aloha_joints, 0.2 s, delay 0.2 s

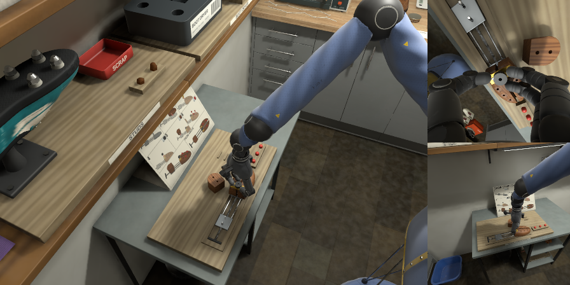R joints 135 5 -146 103 -33 33 -144, 775 -27 89, 1 0 -100, 83 -55 1, 26, tips 0 -25 159, 15 23 160, -15 23 160. Torso joints 552. Base. Camera 536 659 1150, 29 -60 -74, -91 -41 -3
[2.350, 0.093, -2.556, 1.790, -0.571, 0.583, -2.519, 0.17, 0.000, -0.025, 0.159, 0.015, 0.023, 0.160, -0.015, 0.023, 0.160, 0.552, 0.000, 0.000, 0.000]

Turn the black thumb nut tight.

[2.349, 0.096, -2.559, 1.791, -0.565, 0.584, -2.852, 0.10, 0.000, -0.023, 0.159, 0.015, 0.014, 0.160, -0.015, 0.017, 0.160, 0.553, 0.000, 0.000, 0.000]
